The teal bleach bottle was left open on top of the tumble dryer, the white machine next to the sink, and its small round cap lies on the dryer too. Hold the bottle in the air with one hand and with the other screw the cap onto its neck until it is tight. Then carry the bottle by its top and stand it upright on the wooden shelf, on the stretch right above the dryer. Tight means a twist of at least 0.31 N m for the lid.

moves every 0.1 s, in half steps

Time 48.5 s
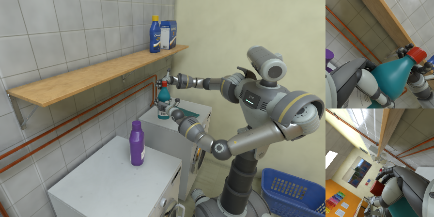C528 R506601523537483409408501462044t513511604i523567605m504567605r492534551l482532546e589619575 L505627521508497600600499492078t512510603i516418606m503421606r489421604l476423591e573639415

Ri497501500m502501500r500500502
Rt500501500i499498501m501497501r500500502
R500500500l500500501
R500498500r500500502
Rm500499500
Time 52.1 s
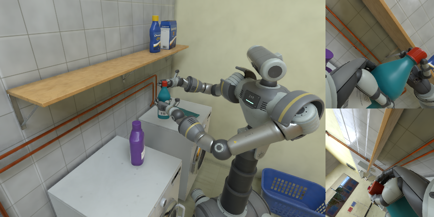C528 R506601523498483402400502502027t512517604i521557606m505557605r491535548l482535543e606630572 L505626521508497600600499492078t511510603i516418606m503421606r489421603l476423591e573639415

R506500501500536500500
R504500501500536498500
R504500501500534498500
R506500499500534500500
R506498499500530502500
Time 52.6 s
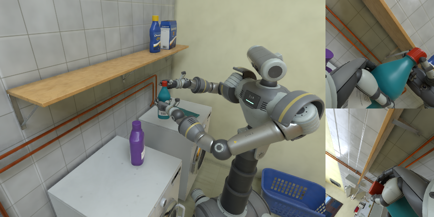C528 R506601523467483407406503533027t512518604i521557606m505558605r491535547l482535543e617626573 L505626521508497600600499492078t511510603i516418606m502421606r489421603l476423591e573639415

R504498499500526500500m500486494r500501499
R502500500500520500500
R502500500500516500500
R500500500500510500500t502528490i497481494
R500500500
